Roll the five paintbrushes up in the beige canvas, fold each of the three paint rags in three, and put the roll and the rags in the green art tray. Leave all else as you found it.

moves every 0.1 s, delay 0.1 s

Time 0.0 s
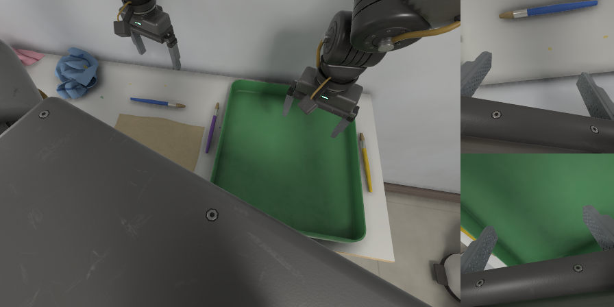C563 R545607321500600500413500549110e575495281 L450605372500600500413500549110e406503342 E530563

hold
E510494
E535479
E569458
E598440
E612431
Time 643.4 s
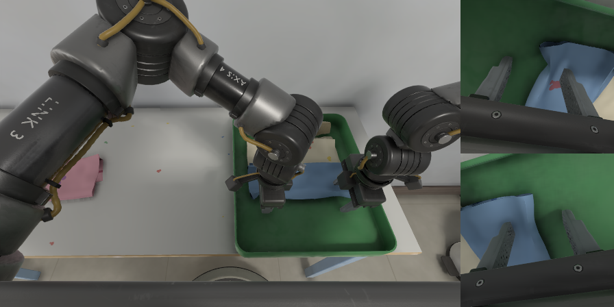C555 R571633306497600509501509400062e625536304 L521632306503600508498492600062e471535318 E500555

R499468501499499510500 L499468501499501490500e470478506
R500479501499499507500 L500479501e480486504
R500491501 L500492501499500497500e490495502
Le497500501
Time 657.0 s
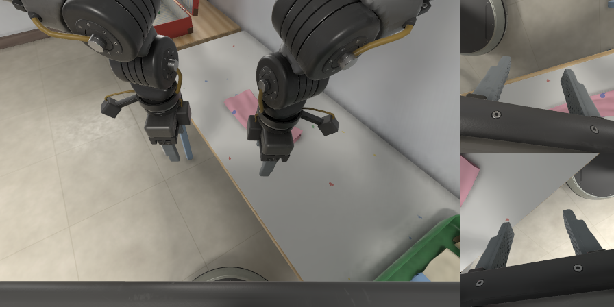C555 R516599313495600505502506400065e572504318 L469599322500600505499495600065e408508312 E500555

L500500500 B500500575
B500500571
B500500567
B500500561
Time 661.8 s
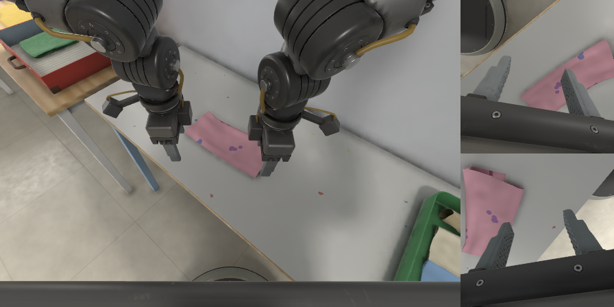C555 R517599313495600506502506400065e576504316 L469599322500600506498494600065e412508315 E500555

R498508506500506500497 L501508512500507500497
R496516511500511499495 L501516524500513500495
R494522516499515498500 L502522533500517500495
R494522517499515498497 L502522534500517500496
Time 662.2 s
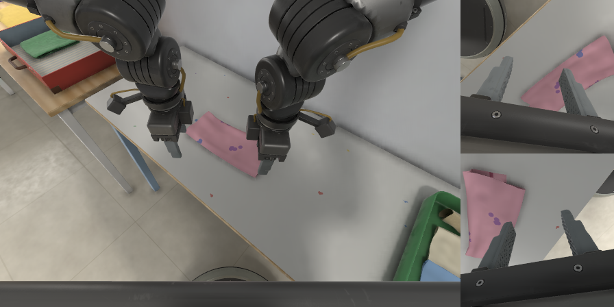C555 R516602315495600506495506400060e574506318 L469602326501600506507494600060e412511317 E500555

R494521516500515499500 L502521533500518500500
R495521514500515499497 L502520532501518500497
R494520514500515499500 L503521532501518500500e511513507
R494521515500515499497 L502521532501517500500
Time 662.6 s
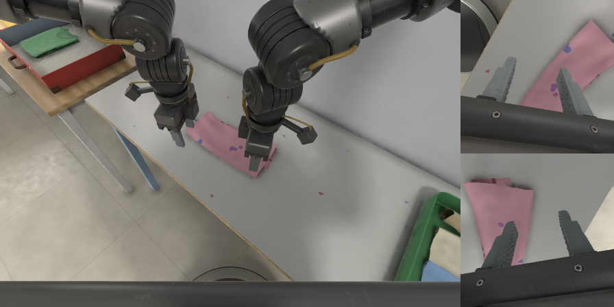C555 R514610321498600505475505403054e569513321 L470610339502600505530495595053e414518320 E500555

R494521516500515499500 L502521533500517500500
R495521515500515499497 L502521532500517500495
R495521515500515499500 L503521532501518500500
R495522514500514499500 L502521530501517500500
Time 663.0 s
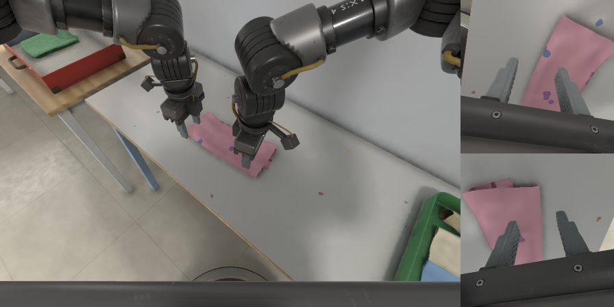C555 R511619327501600505455505411048e564521324 L471619352503600504552495586048e420524323 E500555

R497525510500510499500e490518504 L502525521501511500500
R499527505e494518504 L502527510
R500519502e496511502 L501520502
Re499504501
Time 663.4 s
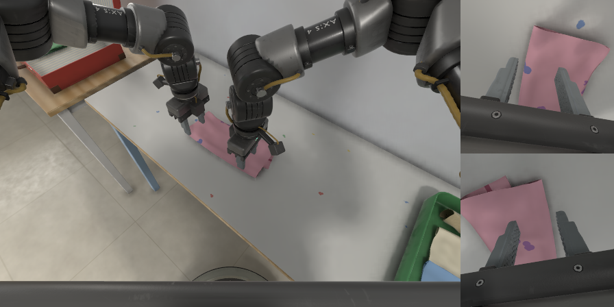C555 R510628331503600504444505418048e560528325 L471628360503600504564495576048e425531325 E500555

R500500499
hold
hold
hold
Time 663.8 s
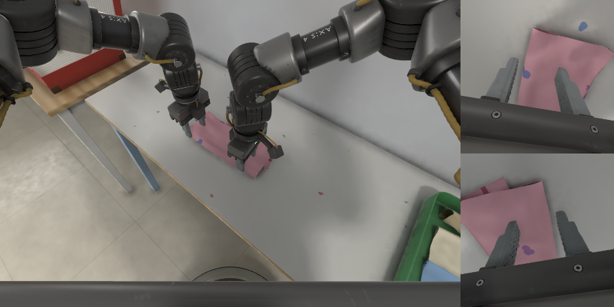C555 R510631331503600504444505417048e560529326 L471630360503600504564495576048e425532325 E500555

R501504502500500500503 L501504501500500500503
R502509503500500500505 L502509501500500500505
R502512504 L502512502
R502512504 L502512502
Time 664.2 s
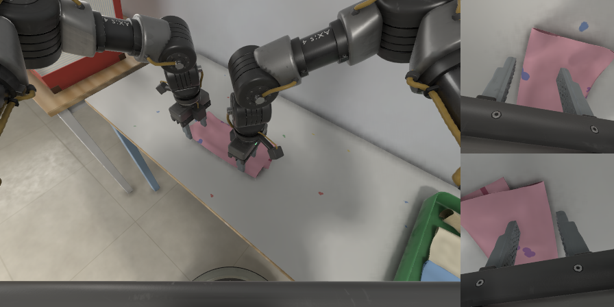C555 R511633332503600504444505417053e560532326 L472633361503600504564495576053e426534326 E500555

R500510502 L501510502
R500508500 L500509500
R500507500 L500507500
R500507500 L500507500
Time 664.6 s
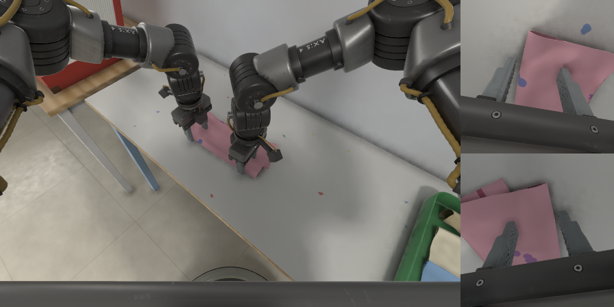C555 R511637332503600504444505417053e560534326 L472637361503600504564495576053e427537326 E500555

R500505500
L500502500
hold
hold
hold
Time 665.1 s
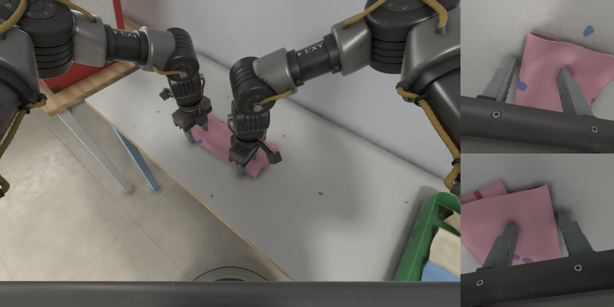C555 R511638332503600504444505417053e560536327 L472638361503600504564495576053e427538326 E500555

hold
L500501500
R500501500
L500502500
R500501500500500500496 L501502500500500500496
R501500501 L501502501
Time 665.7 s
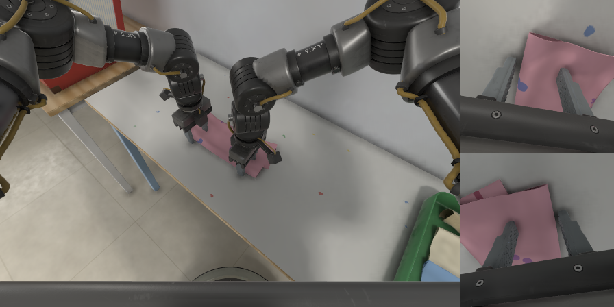C555 R511638332503600504444505417053e560536327 L472638361503600504564495576053e427538326 E500555

R502500502501500500500 L502502502
R502500503501500500496 L502502502501500499496
R502500503 L503501502
R502500503500500499496 L503501503501500499496
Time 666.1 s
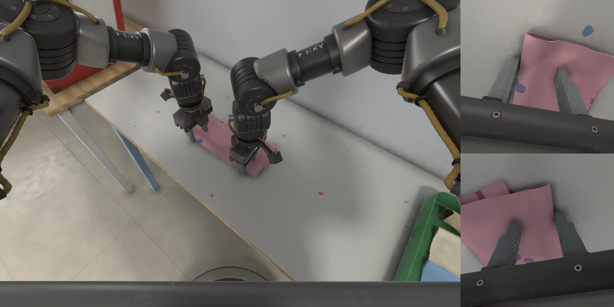C555 R511638333503600505444506418045e560536327 L473639362504600505564494576046e427539326 E500555

R502501503501500499500 L504502504
R502501503501500499496 L503501503501500499496
R502501503 L503501503
R502501503501500500496 L502501503501500499496
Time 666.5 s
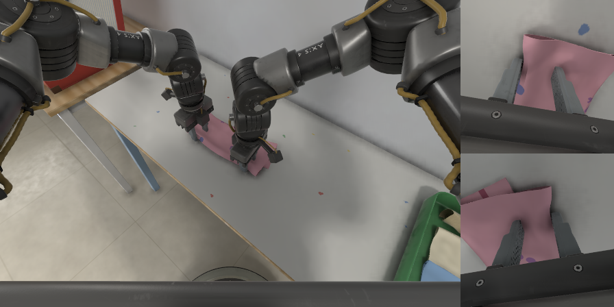C555 R512639334504600506444507418037e560536327 L474639363504600505564493576039e428539326 E500555

R502501503 L502501504
R502501503501500499496 L502502503501500499496
R502501504 L503501503
R502501503501500499496 L503501503501500499496
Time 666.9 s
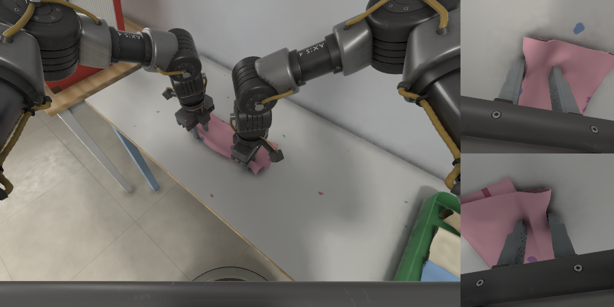C555 R513639335505600507444509418029e560536327 L474639364505600506564492576032e428539326 E500555

R502501503 L503502503
R502500503501500500496 L503501503501500499496
R502500504 L502501503
R502501504500500499496 L502501504501500499496
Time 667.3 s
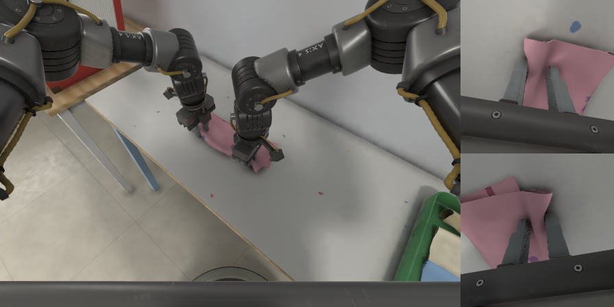C555 R513639336505600508444510418021e560536327 L476639365506600507564491576024e429540327 E500555

R502501503500500499500 L502501504
R501501502501500500496 L502501502501500500496
R501501501
R501501500500500500497 L500501500500500500496
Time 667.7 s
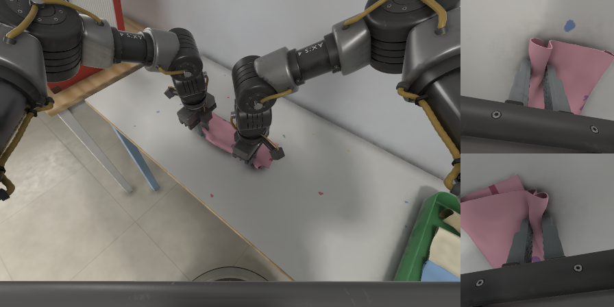C555 R514639338506599509444511418013e561536327 L476639366506599508564490576017e430540327 E500555

hold
R500501500500500500497 L499501500500500500496
R500501500500500500500
R500501500500500500497
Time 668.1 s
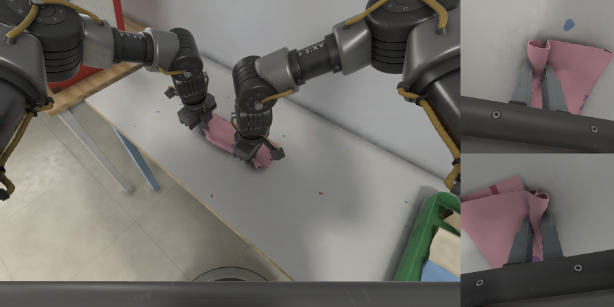C555 R514639337506599509444511418012e560536327 L476639366507599508564489576013e429540327 E500555

hold
L500501500499500500497
L500501500499500500506
hold
hold
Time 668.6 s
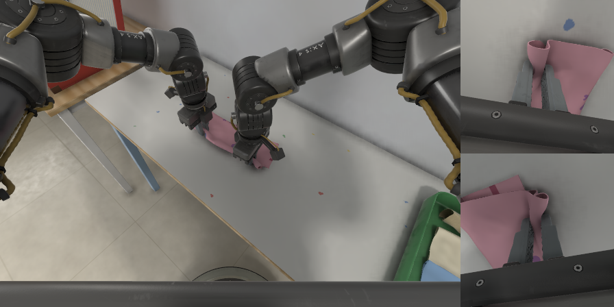C555 R514639337506599509444511418012e560536327 L476639366507599508564490576012e430540327 E500555

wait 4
R500491500 L499492500
R500481500 L499482500
R500474500 L499475500
R500474498 L500473499
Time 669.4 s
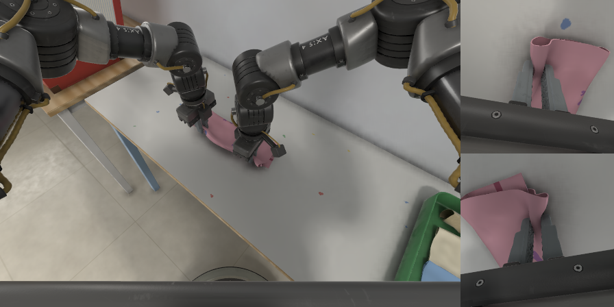C555 R514633337506599509444511418011e561531326 L476633366507599508564490576012e428536326 E500555

R501471495 L501471495
R501469492 L501468492
R501467490e505473493 L501467489
R500467489e504472492 L500466489
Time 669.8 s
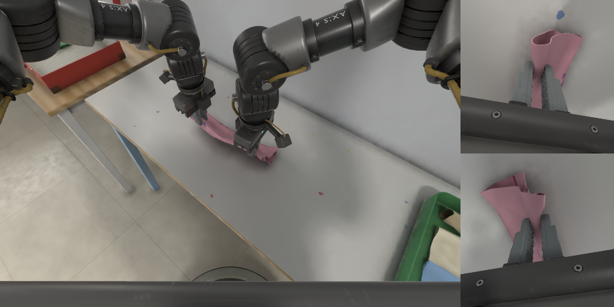C555 R514621335506599509444511418011e563523324 L476621363507599508564490576012e426528324 E500555

R501466489e504472491 L501466489
R501467489 L501467489500500500500
R502467489 L501467489
R501467488 L501467489e496474491
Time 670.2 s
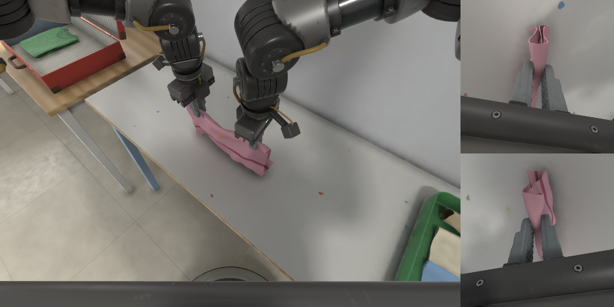C555 R515608331506599509444511418011e566512321 L477608359507599508564489576012e423519322 E500555

R501466488 L500466489
R501469489 L501469490
R501480493 L501479493
R500492498
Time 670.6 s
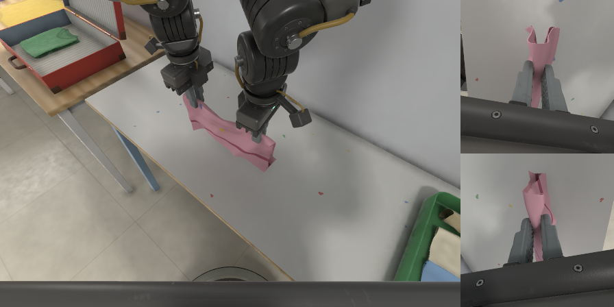C555 R515597327506599509444511418011e567505318 L477598356507599508564489576012e422512319 E500555

hold
hold
hold
hold
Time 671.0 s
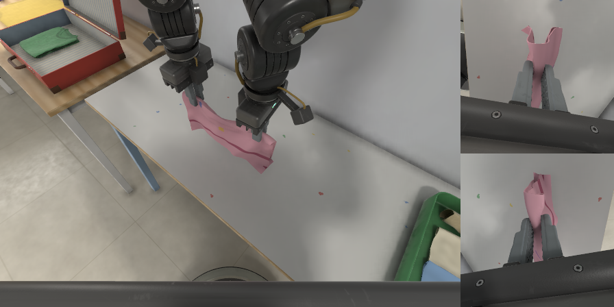C555 R515596327506599509444511418011e568504316 L477597355507599508564490576012e422510318 E500555

hold
R500500499 L500500499
hold
hold
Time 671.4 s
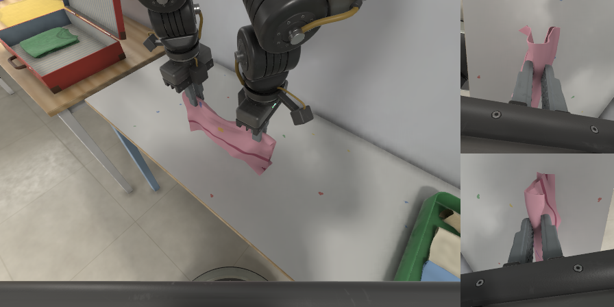C555 R515596326506599509444511418011e568504317 L477597355507599508564490576012e422510318 E500555

hold
hold
hold
hold
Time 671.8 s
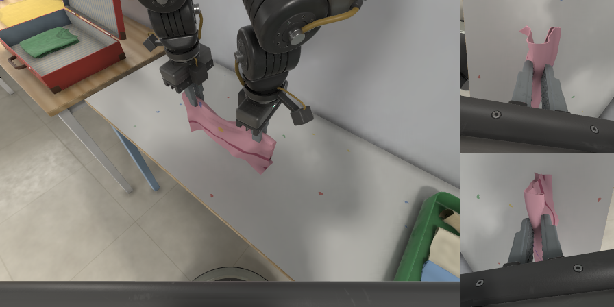C555 R515596326506599509444511418011e568504317 L477597355507599508564490576012e422510318 E500555

hold
hold
hold
hold
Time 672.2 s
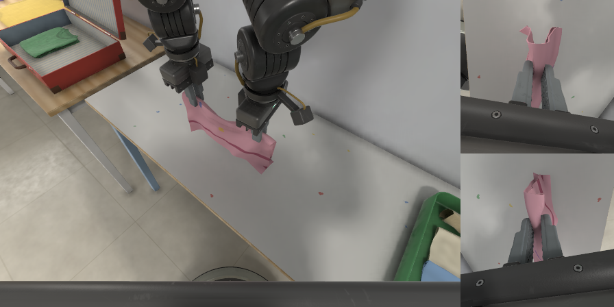C555 R515596326506599509444511418011e568504317 L477597355507599508564490576012e422510318 E500555

hold
hold
hold
R500476500e501476486 L501476500
R500449500e503455472 L501449500
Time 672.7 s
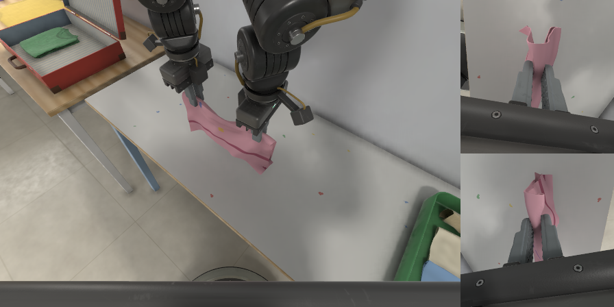C555 R515596326506599509444511418011e568502315 L477596355507599508564490576012e422509318 E500555

R500420499e506442460 L501419499e508449474
R500412497e503441452 L500412497e515443467
R500437498e500457462 L500437498
R500481500e498484484 L500481500
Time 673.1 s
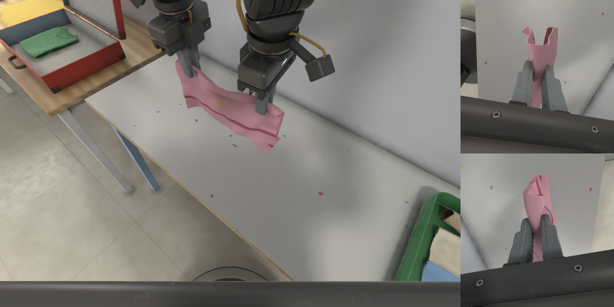C555 R515571326506599509444511418011e569485303 L477571355507599508564489576012e425494310 E500555

R500551503e496525523 L499551503
R500588505e493546541 L499589505
R500523503e499511510 L499524504
R500436501e504466469 L500437501
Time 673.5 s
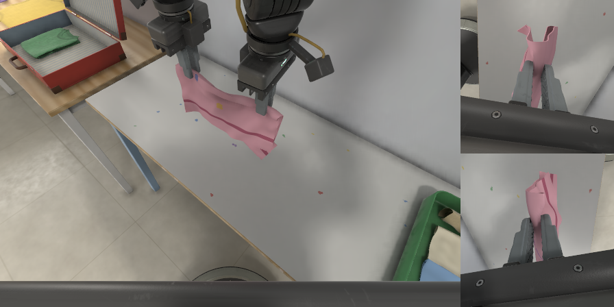C555 R516585326507599508444510418011e567489307 L477585355506600507564491576012e424500312 E500555

R500461494e504480484 L502459494
R501545486e495528524 L503544486
R501540494e496523520 L500540495
R498471510e503483485 L498473510
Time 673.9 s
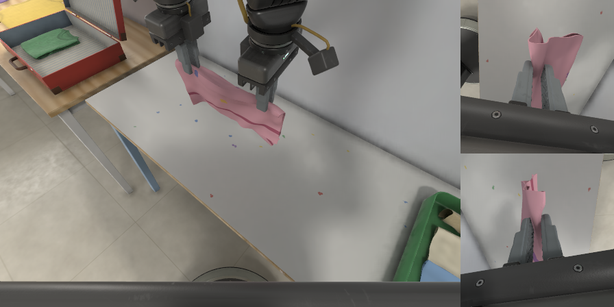C554 R515577327506599510444512418011e567487308 L477577356506599509564489576012e424497314 E500555

R499456506e505475478 L499457506
R501491492e501497497 L502489491
R502515490 L502513490
hold
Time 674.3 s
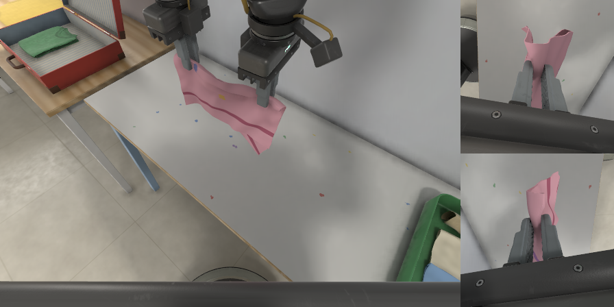C555 R515572327506599509444511418011e568484304 L477572355507599508564489576012e424494311 E500555

L498507506
hold
hold
hold
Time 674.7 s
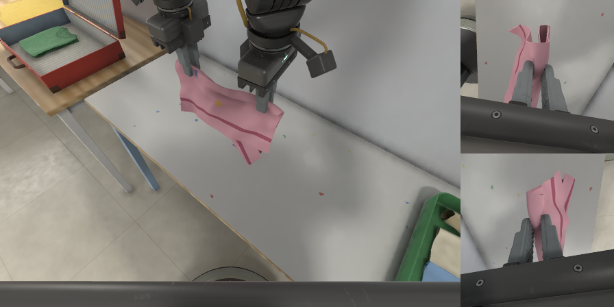C555 R515574326506599509444511418011e569484302 L477575355507599507564490576012e425495309 E500555

hold
hold
hold
hold
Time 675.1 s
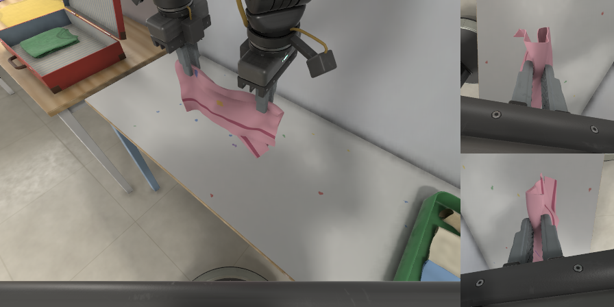C555 R515574326506599509444511418011e568484303 L477574355507599508564490576012e425495310 E500555

hold
hold
hold
hold
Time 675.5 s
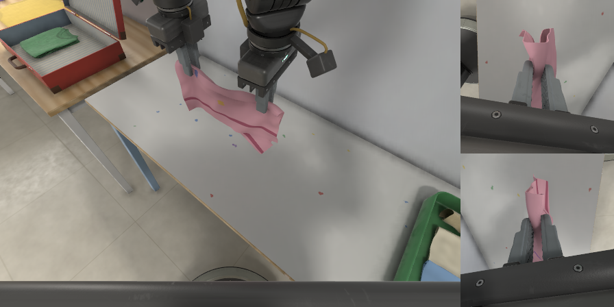C555 R515574326506599509444511418011e568484303 L477574355507599508564490576012e424495310 E500555

hold
hold
hold
hold
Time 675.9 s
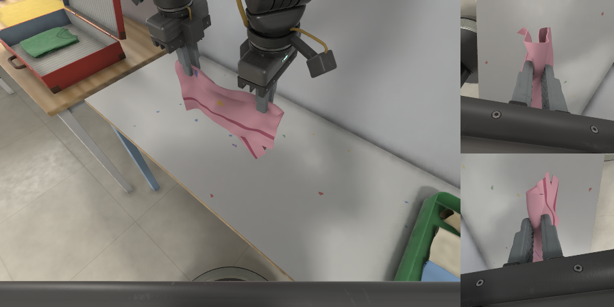C555 R515574326506599509444511418011e568484303 L477574355507599508564490576012e424495310 E500555

hold
hold
hold
hold
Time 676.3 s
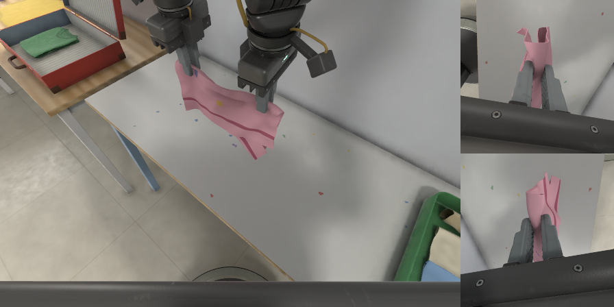C555 R515574326506599509444511418011e568484303 L477574355507599508564490576012e424495310 E500555

hold
hold
hold
hold
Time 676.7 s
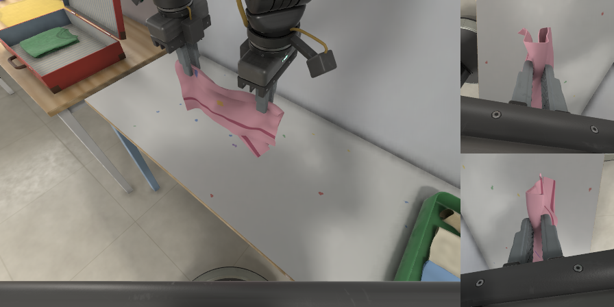C555 R515574326506599509444511418011e568484303 L477574355507599508564490576012e424495310 E500555

hold
hold
hold
hold
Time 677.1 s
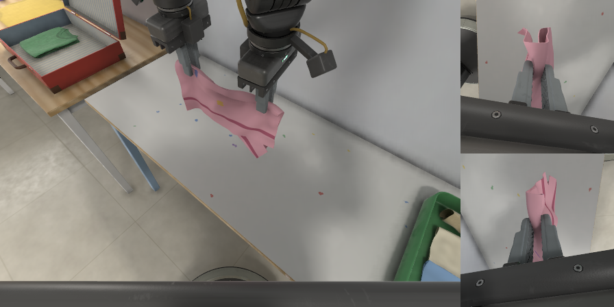C555 R515574326506599509444511418011e568484303 L477574355507599508564490576012e424495310 E500555

hold
hold
hold
hold
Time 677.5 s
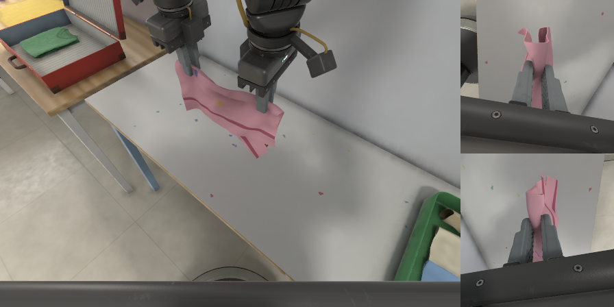C555 R515574326506599509444511418011e568484303 L477574355507599508564490576012e424495310 E500555

hold
hold
hold
B500500495
B500500484
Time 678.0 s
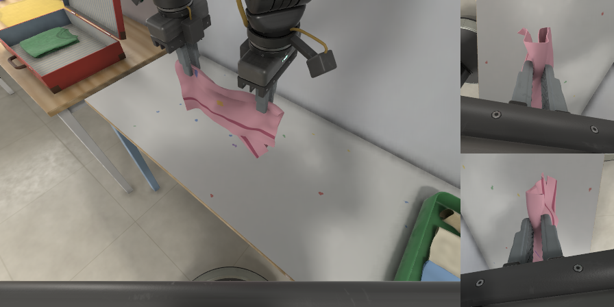C555 R515574326506599509444511418011e568484303 L477574355507599508564490576012e424495310 E500555

B500500468
L503499500 B500500454
R503500499 B500500442
B500500432
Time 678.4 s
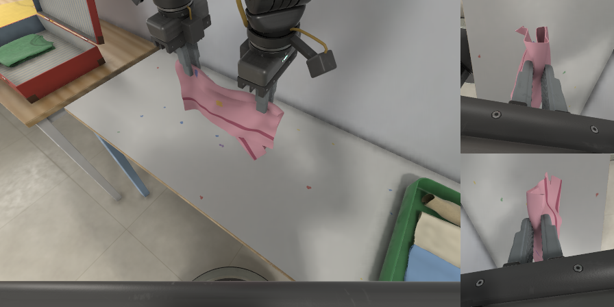C555 R515574326506599509444511418011e567484304 L478574355507599508564489576012e423495309 E500555

L501500499 B500500426
L501500499 B500500423
B500500424
B500500427
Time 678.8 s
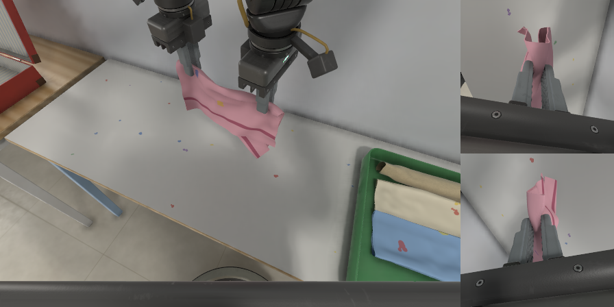C555 R516574326506599509444511418011e566484305 L478574355507599508564490576012e422495308 E500555

B500500433
B500500442
R499500500500500500497 B500500454
L498500500 B500500468
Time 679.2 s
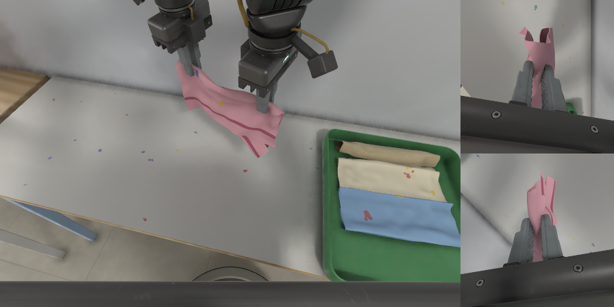C555 R515574326506599509444511418011e568484303 L478574355506599508564490576012e425495310 E500555

L497500500500500500506 B500500483
R498499500
hold
hold
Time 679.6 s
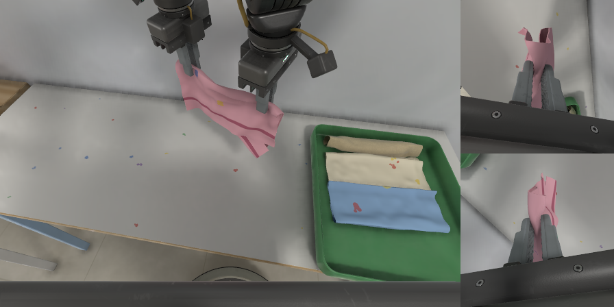C555 R515574326506599509444511418011e569484303 L477574355506599508564490576012e425495310 E500555

hold
hold
hold
hold
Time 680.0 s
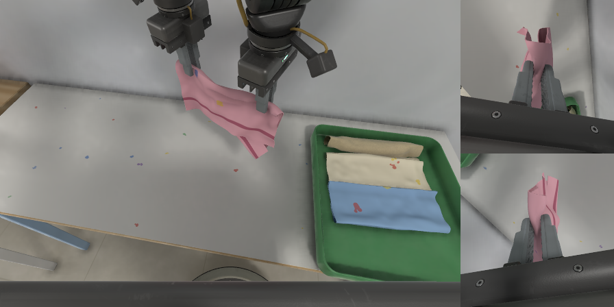C555 R515574326506599509444511418011e568484303 L477574355506599508564490576012e425495310 E500555

hold
hold
hold
hold
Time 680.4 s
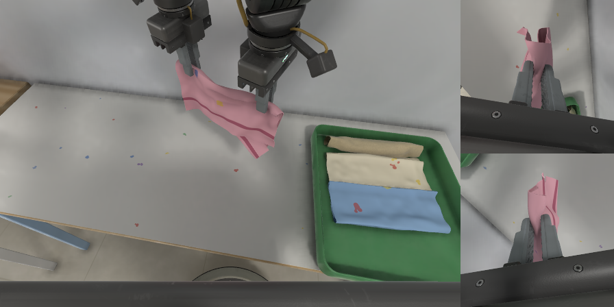C555 R515574326506599509444511418011e568484303 L477574355506599508564490576012e425495310 E500555

hold
hold
hold
hold
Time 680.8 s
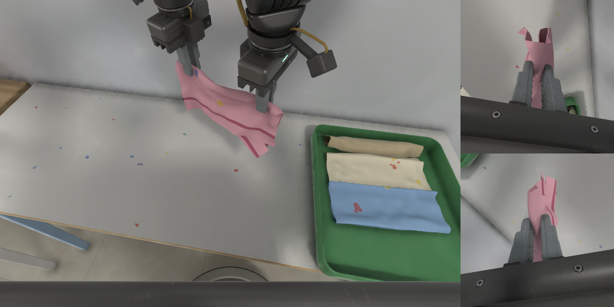C555 R515574326506599509444511418011e569484303 L477574355506599508564490576012e425495310 E500555

hold
hold
hold
hold
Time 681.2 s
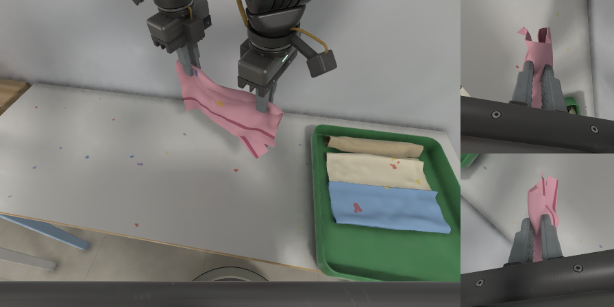C555 R515574326506599509444511418011e569484303 L477574355506599508564490576012e425495310 E500555

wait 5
R501503493500497500500 L498503488500496500500
R502507487499493500500 L496507476499491500500
R502509483499491500500 L494509467499489500500
R502509482499491501500 L494509466499489501500
